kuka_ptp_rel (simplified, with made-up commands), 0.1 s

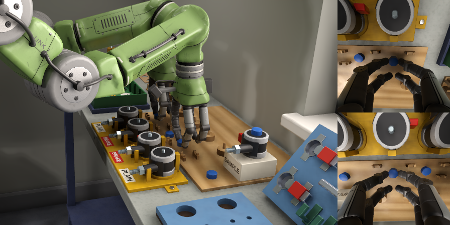R joints -23 -12 43 77 131 131 65, 453 -49 31, 7 0 -100, 1 100 0, 19, tips 18 -18 147, 18 16 147, -18 11 145, -18 -11 145. L joints -12 -19 49 76 134 128 56, 457 120 30, 7 0 -100, 1 100 0, 18, tips 18 16 146, 18 -18 147, -18 -10 145, -18 11 145. Torso joints 718. Base. Camera 60 -878 442, 35 86 -36, 93 -36 5

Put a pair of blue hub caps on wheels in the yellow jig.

R: PTP_REL {A1 -0.72, A2 -3.15, A3 3.53, A4 1.75, A5 -2.99, A6 4.06, A7 -2.28}
R: GRIP(3.8)
L: PTP_REL {A1 -0.40, A2 -3.59, A3 3.48, A4 2.19, A5 -2.66, A6 3.78, A7 -2.26}
L: GRIP(3.6)
